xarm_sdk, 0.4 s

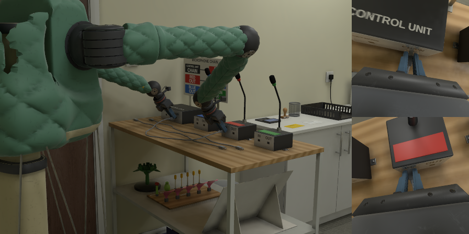R 950 -121 43, 59 -18 -78, -29 -96 0, 14. L 1075 292 41, 59 -19 -79, -30 -95 1, 14. Base. Camera -907 -1302 529, 77 61 -19, 62 -78 0
right.set_servo_cartesian([950.0, -121.5, 43.4, 180.0, -38.3, -17.1])
right.set_gripper_position(106)
left.set_servo_cartesian([1075.2, 292.5, 41.4, 179.6, -38.0, -17.5])
left.set_gripper_position(107)
base.move(0.0, 0.0, 0.0)

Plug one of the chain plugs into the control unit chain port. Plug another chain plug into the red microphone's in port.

right.set_servo_cartesian([950.9, -123.2, 43.5, 179.8, -38.5, -17.2])
right.set_gripper_position(1)
left.set_servo_cartesian([1072.4, 293.1, 41.6, 179.4, -38.1, -16.7])
left.set_gripper_position(0)
